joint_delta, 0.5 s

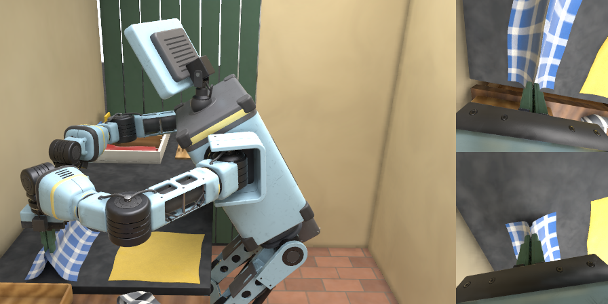R joints 116 -5 -83 64 83 -95 -13, 539 81 885, 0 -1 -100, -99 14 0, 2. L joints 116 46 -84 91 -93 93 -53, 563 270 885, 0 -1 -100, -99 14 0, 2. Torso joints 362. Base. Camera 236 1327 1569, -14 -92 -36, -99 13 3

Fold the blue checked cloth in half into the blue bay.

R535493519513524480589498 L536488514472513541418498 B500500500
